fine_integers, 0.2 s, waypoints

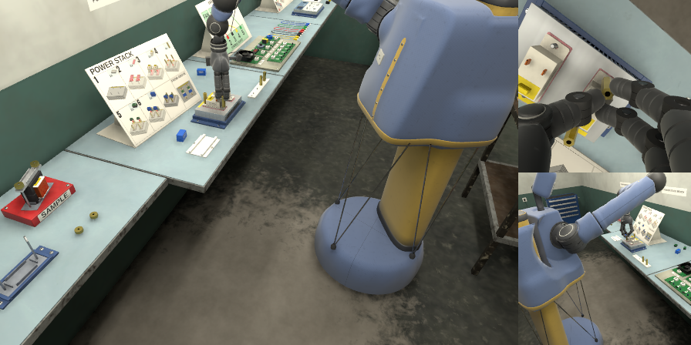R 744 -99 927, -1 0 -100, -12 99 0, 0, tips 0 -11 176, 15 14 178, -15 0 174. Base. Camera 751 1185 1579, -10 -77 -63, -99 11 3
74419,-9947,92660,1862,-31270,-49,0,0,-1121,17558,1517,1427,17834,-1517,45,17397,0,0,0

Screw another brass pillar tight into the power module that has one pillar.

74385,-10190,92627,-4962,-30934,-49,37,0,402,16748,1517,-470,17036,-1517,-455,17197,10,-13,1
